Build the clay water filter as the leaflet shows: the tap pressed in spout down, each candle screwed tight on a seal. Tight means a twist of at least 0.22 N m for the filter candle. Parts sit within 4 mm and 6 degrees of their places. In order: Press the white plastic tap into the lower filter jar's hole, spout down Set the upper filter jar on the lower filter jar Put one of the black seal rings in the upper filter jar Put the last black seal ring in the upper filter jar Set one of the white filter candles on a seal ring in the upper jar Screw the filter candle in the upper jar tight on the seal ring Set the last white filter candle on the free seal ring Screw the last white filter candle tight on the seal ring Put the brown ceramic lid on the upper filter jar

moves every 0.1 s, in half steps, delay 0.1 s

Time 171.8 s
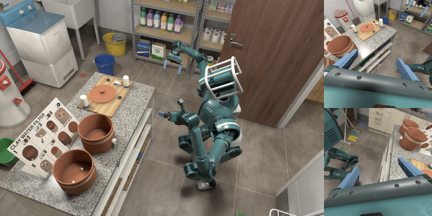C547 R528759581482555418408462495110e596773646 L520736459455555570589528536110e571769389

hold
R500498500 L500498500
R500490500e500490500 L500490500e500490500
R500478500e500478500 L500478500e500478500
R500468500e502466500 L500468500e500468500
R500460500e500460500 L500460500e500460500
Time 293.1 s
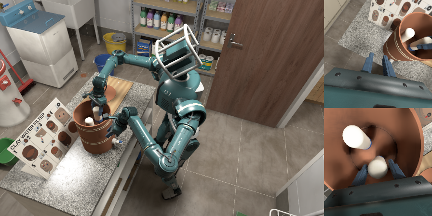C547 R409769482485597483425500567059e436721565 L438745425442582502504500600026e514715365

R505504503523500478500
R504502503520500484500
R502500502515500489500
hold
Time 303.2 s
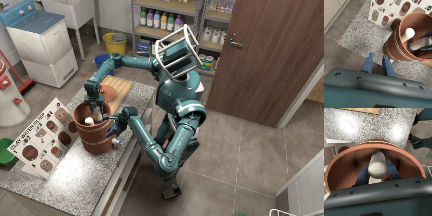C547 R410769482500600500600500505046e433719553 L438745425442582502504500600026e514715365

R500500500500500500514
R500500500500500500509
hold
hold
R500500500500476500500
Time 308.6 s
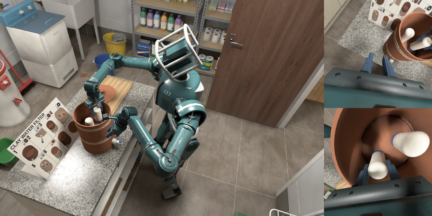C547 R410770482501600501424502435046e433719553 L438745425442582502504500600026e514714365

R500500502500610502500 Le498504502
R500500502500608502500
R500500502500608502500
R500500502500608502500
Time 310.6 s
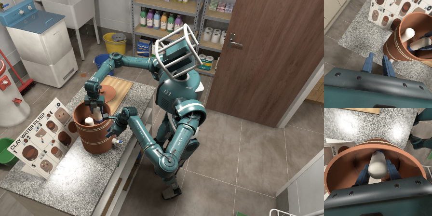C547 R410770482500600500600500504046e433719554 L438745425442582502504500600026e514715365

R500500500500500500514
R500500500500500500509
hold
hold
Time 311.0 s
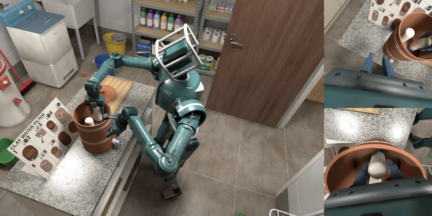C547 R410770482500600500600500504055e433719554 L438745425442582502504500600026e514715365

R500500500500492500500
R500500500500454500500
R500500500500412500500
R500500500502392500500
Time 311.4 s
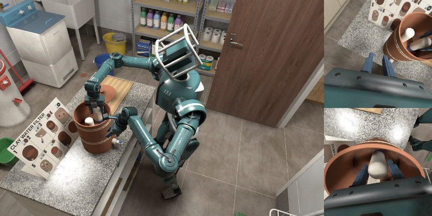C547 R410770482500600500598500518055e433719554 L438745425442582502504500600026e514715365

R500500500502388500500
R500500498500386500500
R500500500500386500500
R500500500500388500500
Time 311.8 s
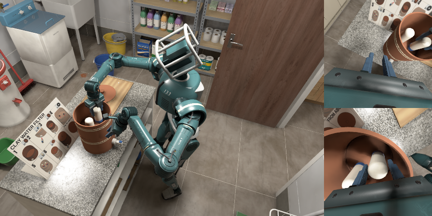C547 R410770482500600500554500584055e433719553 L438745425442582502504500600026e514715365

R500500500500388500500
R500500500500388500500
R500500500502388500500
R500500500502388500500
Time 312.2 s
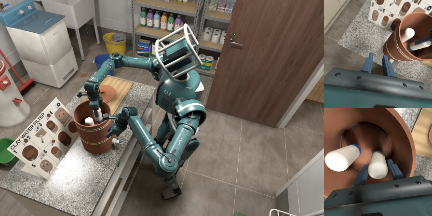C547 R410770482501600500474500597055e433719554 L438745425442582502504500600026e514715365

R500500500500388500500
R500500500500388500500
R500500500500388500500
R500500500500386500500
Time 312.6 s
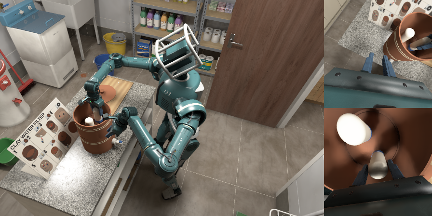C547 R410770482501600500411500546055e433720553 L438745425442582502504500600026e514715365

R500500500500386500500
R500500500500388500500
R500500500500388500500
R500500500500388500500
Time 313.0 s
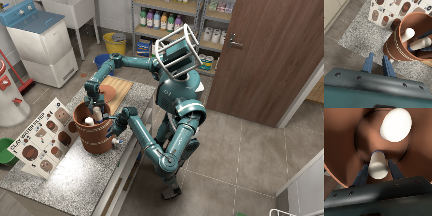C547 R410770482500600500406500465055e433720553 L438745425442582502504500600026e514715365

R500500500500388500500
R500500500500388500500e500492500 Le500500500
R500500500502388500500
R500498500502388500500
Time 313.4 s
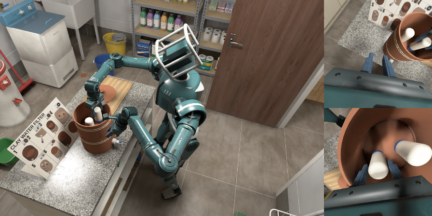C547 R410770482501600500463500407055e433719554 L438745425442582502504500600026e514715365

R500500500500386500500
R500500500500386500500
R500500500502392500500
R500500500502410500500
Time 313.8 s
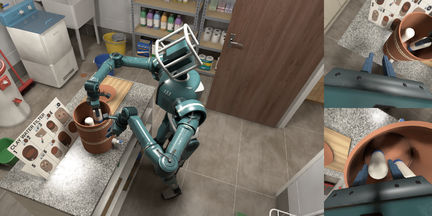C547 R410770482500600500544500410055e433719554 L438745425442582502504500600026e514715365

R500500500500434500500
R500500500500466500500
R500500500500488500500
hold
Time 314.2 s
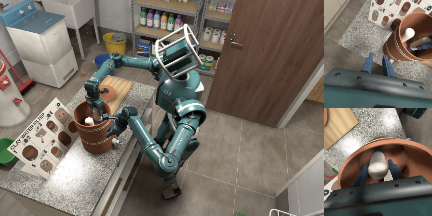C547 R410770482500600500581500442055e433719554 L438745425442582502504500600026e514715365

R500500500500502500481
hold
hold
hold
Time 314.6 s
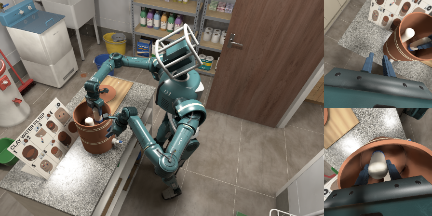C547 R410770482500600500582500442047e433719554 L438745425442582502504500600026e514715365

hold
hold
R500500500500544500500
R500500500500590500500
R500500500500610500500
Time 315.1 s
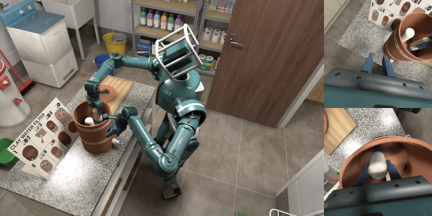C547 R410770482500600500567500426046e433719553 L438745425442582502504500600026e514715365

R500500500498610500500
R500500500498610500500
R500500500498610500500
R500500500498612500500e500496502
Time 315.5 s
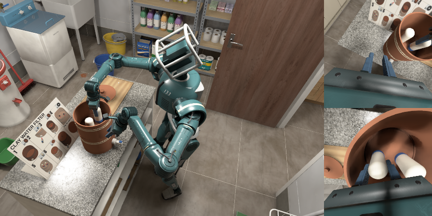C547 R410770482500600501492501400046e433720553 L438745425442582502504500600026e514715365

R500500500498612500500
R500500500498610502500
R500500500498610502500
R500500500498610502500
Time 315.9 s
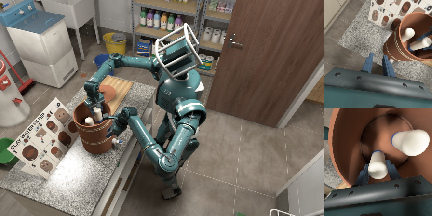C547 R410770482501600501422501438046e433719553 L438745425442582502504500600026e514714365

R500500502498610502500
R500500502498610502500
R500500502500612502500
R500500502500612502500e499496504
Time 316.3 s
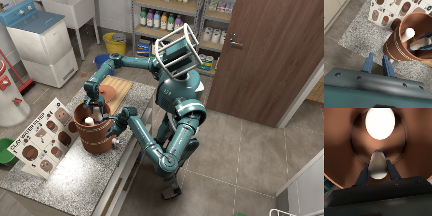C547 R410770482502600501401501514046e433720553 L438745425442582502504500600026e514714365

R500500500500610502500
R500500502500610502500
R502500502500610502500
R502500500500610502500
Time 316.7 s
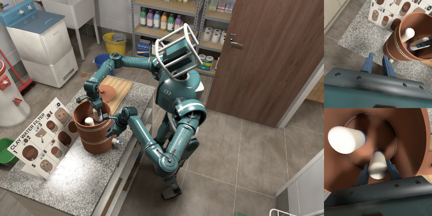C547 R410770482502600500443501582046e433719553 L438745425442582502504500600026e514714365

R502500500502612502500
R502500500502612502500
R502500500502610502500e500492500 Le500502500
R502500500502610502500
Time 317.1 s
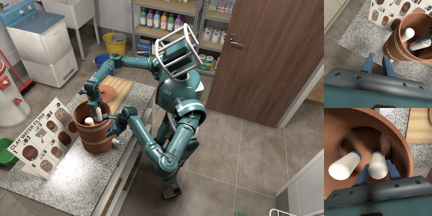C547 R410770482501600500522500598046e433720553 L438745425442582502504500600026e514714365

R502500500502608500500
R502500500502592500500
R502500500502572500500
R502500500502556500500
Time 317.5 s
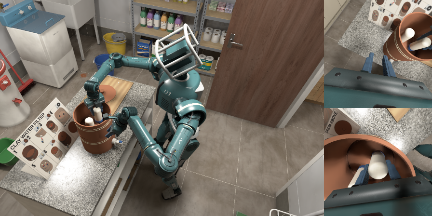C547 R410770482501600500581500559046e433719554 L438745425442582502504500600026e514715365

R500500500502542500500
R500500500502532500500
R500500500502526500500
R500500500502516500500
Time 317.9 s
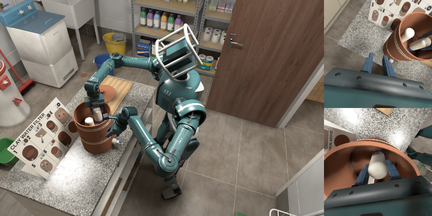C547 R410770482501600500594500533046e433719554 L438745425442582502504500600026e514715365

hold
hold
R500500500502502500515
R500500500502502500511
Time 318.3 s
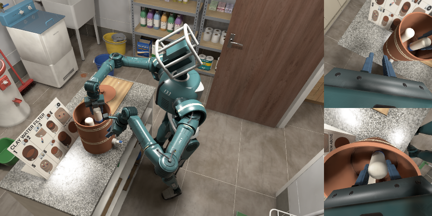C547 R410770482501600500596500529046e433719554 L438745425442582502504500600026e514715365

hold
R500500500
hold
hold
R500486500500496500500
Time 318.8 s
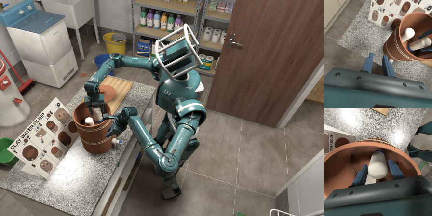C547 R410770482500600500596500528057e433719553 L438745425442582502504500600026e514715365

R500468500500490500500
R500442502500482500500
R498424508500474500497
R491424523503470505500
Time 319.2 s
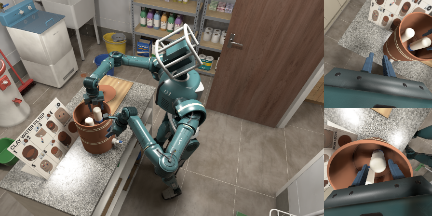C547 R410761482500600500593500538057e433716553 L438745425442582502504500600026e514715365

R481436543507472508500
R470458567508474512500
R461480588509478516500
R459500598511478517500
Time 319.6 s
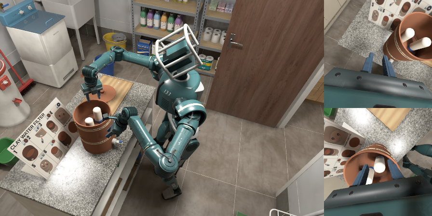C547 R405749493493600504583504556054e435710558 L438745425442582502504500600026e514715365

R461514598510478519500
R466530593508476518500
R473544588506472518500
R481562580505470515500
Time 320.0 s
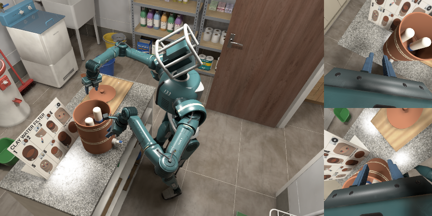C547 R397754514479597507571510570054e440711575 L438745425442582502504500600026e514715365

R489574571503470513500e544526575
R494578566504470511500
R499578565504470511500
R502574570504472511500
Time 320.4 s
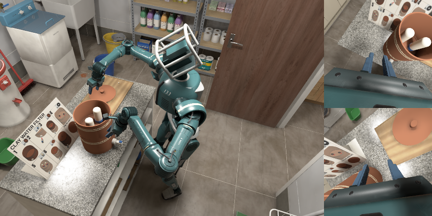C547 R394769529468595504552514585054e448717591 L438745425442582502504500600026e514715365

R502570578506476511500
R503562582508478512500
R504558587510480510500
R501554590512484511500
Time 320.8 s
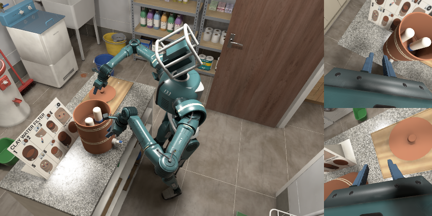C547 R395784547460591502534513593054e460722604 L438745425442582502504500600026e514715365

R503552593512486513500
R503548595512486513500
R503546595512486513500
R501548592512486513500
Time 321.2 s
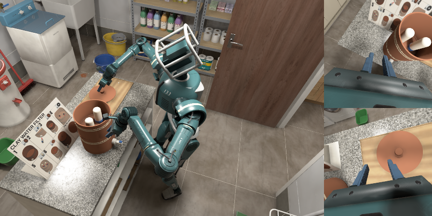C547 R395795567451587505522507597054e473723612 L438745425442582502504500600026e514715365

R498550587512488511500
R495556571511490508500
R491556551507494508500
R490548529503496505500
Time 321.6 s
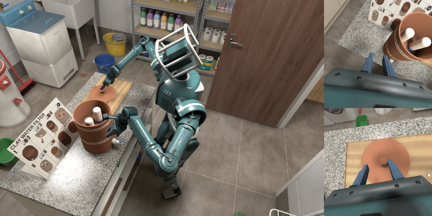C547 R395806584444583507513501599054e480723616 L438745425442582502504500600026e514715365

R491532512
R495516503
R498504500
hold
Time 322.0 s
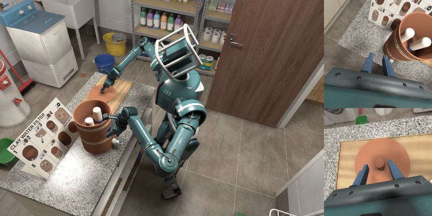C547 R393812586443582507512500599054e478725614 L438745425442582502504500600026e514715365

hold
R495508503
R491516504
R489528504
R487536503
